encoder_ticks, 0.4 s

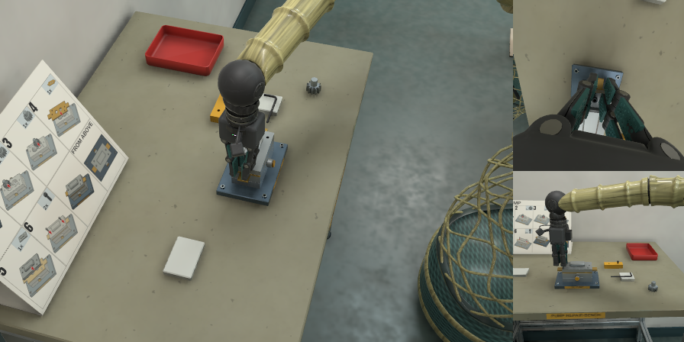R joints 113 2 62 61 124 80 -12, 884 140 96, 0 0 -100, 88 -47 0, 14. Torso joints 505. Camera 931 1039 1132, -5 -65 -76, -100 8 0
3338,2069,2751,2745,3456,2954,1917,14,505

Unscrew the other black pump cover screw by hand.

3360,2058,2697,2734,3507,2931,2268,0,505
